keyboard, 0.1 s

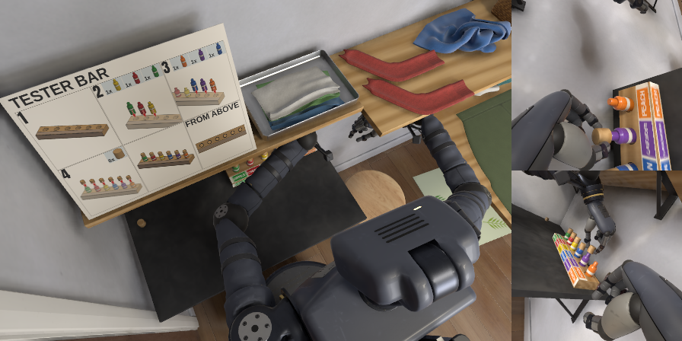R 357 1013 614, -51 85 -10, -86 -50 13, 10, tips 15 29 124, 15 65 125, 6 43 74, -10 40 66, -21 39 60. L 129 986 608, -36 91 21, -49 0 -87, 9, tips 16 -29 124, 15 -61 126, 6 -45 63, -10 -43 56, -22 -41 51. Base. Camera 1085, 0 90 43, 100 0 0

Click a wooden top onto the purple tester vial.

L> f1 x9
